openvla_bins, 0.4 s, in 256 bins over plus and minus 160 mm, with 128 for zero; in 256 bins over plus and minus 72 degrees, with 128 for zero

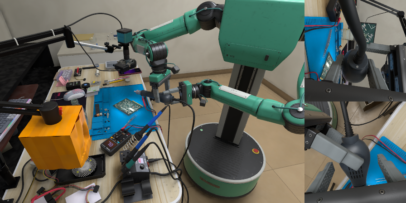R 49 -29 894, 14 86 50, -54 49 -69, 84. L 65 -17 888, -97 22 -12, -13 -86 -49, 44. Camera 626, 0 -82 -57

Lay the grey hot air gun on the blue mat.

129 131 130 128 128 128 195 128 128 128 128 128 128 79
